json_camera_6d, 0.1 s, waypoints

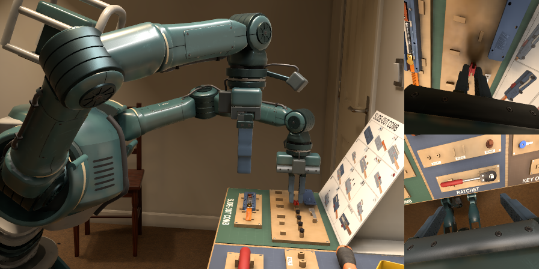R 71 39 821, -2 98 18, -8 17 -98, 110. L 251 170 1288, -2 98 18, 99 4 -11, 13. Base. Camera 432, 2 -98 -18
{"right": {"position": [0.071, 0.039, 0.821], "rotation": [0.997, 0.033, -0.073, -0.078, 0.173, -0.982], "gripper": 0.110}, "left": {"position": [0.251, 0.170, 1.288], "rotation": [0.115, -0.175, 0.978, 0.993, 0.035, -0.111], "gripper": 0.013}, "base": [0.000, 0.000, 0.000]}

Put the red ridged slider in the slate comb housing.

{"right": {"position": [0.071, 0.039, 0.821], "rotation": [0.997, 0.032, -0.073, -0.078, 0.173, -0.982], "gripper": 0.110}, "left": {"position": [0.155, 0.151, 1.310], "rotation": [0.120, -0.112, 0.986, 0.983, 0.149, -0.103], "gripper": 0.000}, "base": [0.000, 0.000, 0.000]}
